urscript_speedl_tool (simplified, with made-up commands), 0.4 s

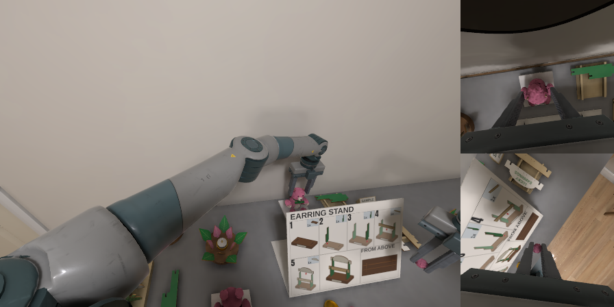R 527 533 211, 0 100 0, 54 0 -84, 19. L 313 628 548, 0 100 0, 99 0 14, 69. Base. Camera 750, 0 60 80, 100 0 0

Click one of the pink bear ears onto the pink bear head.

right: speedl(in_tool([-0.004, -0.152, -0.095, 0.00, 0.00, 1.24]), a=5)
right: rq_move(255)
left: speedl(in_tool([-0.015, -0.079, -0.135, 0.00, 0.00, 0.00]), a=5)
left: rq_move(117)
set_base([0.000, 0.000, 0.000])
